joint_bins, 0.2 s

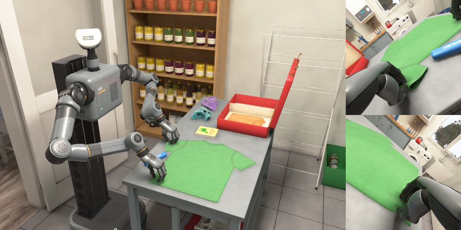R joints 25 62 -63 124 9 -66 80, 495 -160 817, 3 -1 -100, 100 -1 3, 23, tips 17 28 123, 25 68 124, 6 69 124, -14 68 121. L joints 10 68 -61 136 -2 -66 83, 412 165 815, 3 -2 -100, -100 1 -3, 3, tips 19 -45 117, 25 -60 122, 6 -68 122, -15 -70 121. Torso joints 652. Base. Camera 1079 -1217 1748, -38 81 -44, 91 41 -2

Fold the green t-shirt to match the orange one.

128 127 128 128 128 128 128 50 129 135 127 128 125 128 128 126 128 128 125 128 128 127 128 126 128 129 128 0 127 132 131 128 128 128 128 129 128 129 131 128 128 128 128 128
